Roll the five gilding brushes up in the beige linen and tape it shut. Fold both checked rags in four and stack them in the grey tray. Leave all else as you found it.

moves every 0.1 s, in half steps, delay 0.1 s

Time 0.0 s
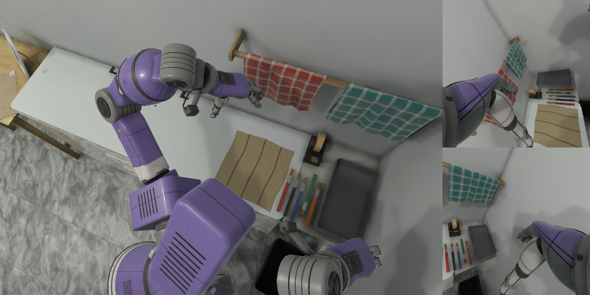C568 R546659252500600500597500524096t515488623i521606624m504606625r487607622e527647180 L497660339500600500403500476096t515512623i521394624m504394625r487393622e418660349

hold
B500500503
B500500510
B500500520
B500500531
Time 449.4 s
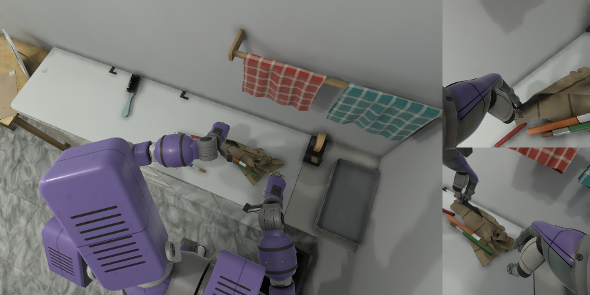C568 R524768315493596527540478589035t515522624i521572625m504572625r487572622e525744207 L481767365494599512464509407005t515465625i521446626m504445626r487453622e398721330

R500490498510500496500 L506480509509502494500
R500488498510500496500 L506476509509502492500
R500486498510500496500 L505476507507500493500
R500486498510500496500 L503476506507500495500
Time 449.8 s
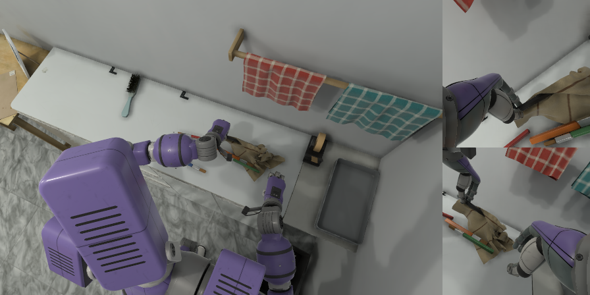C568 R524766315495594533539471587035t515522624i521572625m504572625r487572622e524744204 L482762367499598518464517408005t515465625i521446626m504445626r487453622e397721330

R500488498509500494500 L505474505507502495500
R498488498509500494500 L503474504509502492500
R498488500510500496500 L500476500509502492500
R500486500511500496500 L502476498509502492500
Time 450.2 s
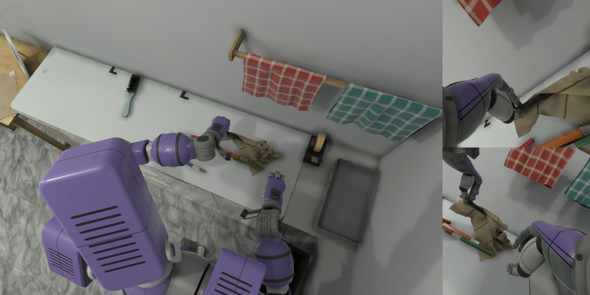C568 R524763315499592539538464585035t515522624i521572625m504572625r487572622e522744202 L483757368503597523464523410005t515465625i521446626m504445626r487453622e396720331

R502486500511500496500 L502476498508502490500
R500488500511500496500 L499474496508504490500e484492503
R500486502509500494500 L500474498508504490500
R500488502509500494500 L500476498508504490500
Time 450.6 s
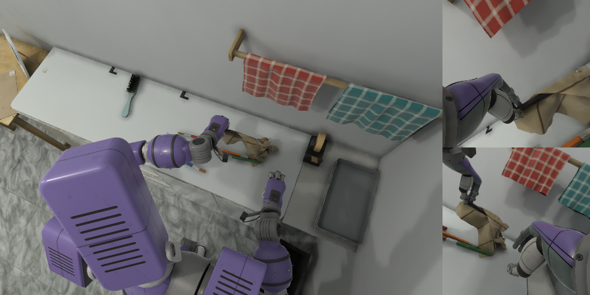C568 R524760315502588547536455582035t515522624i521572625m504572625r487572622e519744199 L483751368511595530463532413005t515465625i521446626m504445626r487453622e392719331

R500488502510500496500 L500476498508504490500
R501488504510500496500 L499474496509504492500
R503486504510502496500 L501474496509502492500
R503488504510502496500 L499476496507502493500
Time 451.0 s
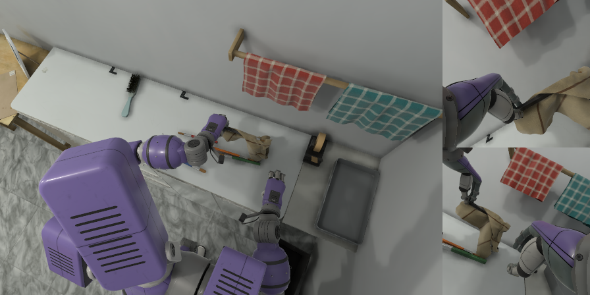C568 R524757316505584554535448578035t515522624i521572625m504572625r487572622e517744197 L483745367518591536463540416005t515465625i521446626m504445626r487453622e390719331

R501488504508500497500 L499478496507502493500
R500490502506500497500 L500482498505502493500
R500492502506500497500 L500488498503502495500
L500492498
